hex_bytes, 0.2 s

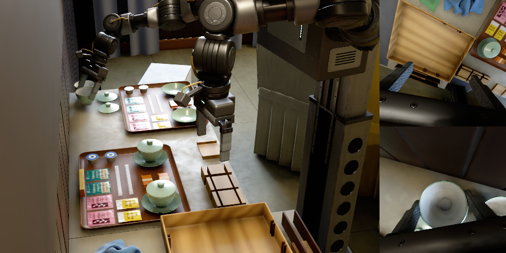R -410 884 1852, -40 85 -35, -65 0 76, 82. L 51 603 1004, 0 100 0, -39 0 92, 110. Base. Camera 949, 0 49 87, 100 0 0

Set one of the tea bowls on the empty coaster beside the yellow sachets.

7E278A75F80F7FC7EF526800800800800800800000800800800
